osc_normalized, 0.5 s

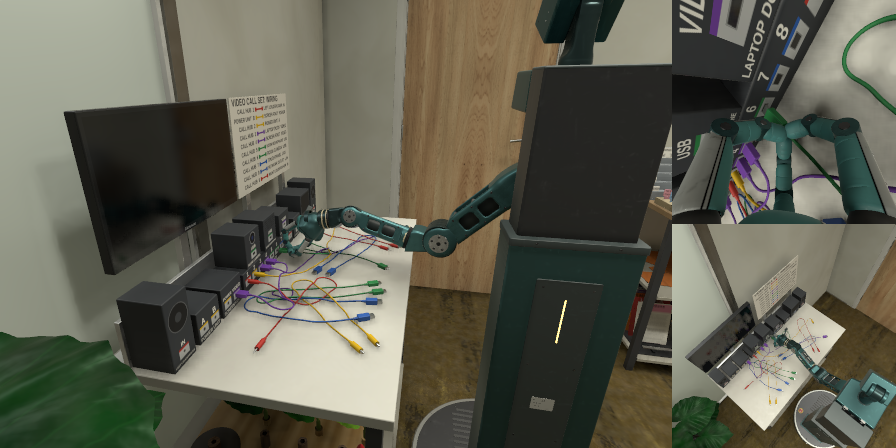R 149 692 31, -5 66 -75, -6 -75 -66, 0, tips 0 -5 135, 9 5 138, -9 5 138. Base. Camera -894 287 535, 91 22 -35, 23 -97 -1

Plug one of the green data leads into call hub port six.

[0.003, 0.032, 0.000, 0.000, 0.000, 0.000, 1.00, 0.000, 0.000, 0.000, 0.000, 0.000, 0.000, 0.000, 0.000, 0.000, 0.000, 0.000, 0.000]
